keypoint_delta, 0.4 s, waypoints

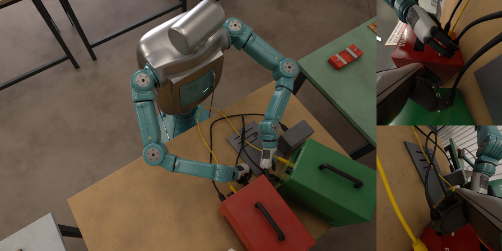R 240 1270 301, 26 91 -31, 76 0 65, 17, tips 17 30 124, 21 63 125, 5 62 125. L 367 1242 323, 46 78 -41, 47 17 86, 37, tips 15 -21 124, 21 -73 125, 4 -72 125. Base. Camera 1334, -1 91 41, 100 1 0

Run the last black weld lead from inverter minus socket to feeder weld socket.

R501499498511500510489500491t499521493i499486495m500493497 L491484508502500505497499497t500501500i500500500m500500500 B500500500
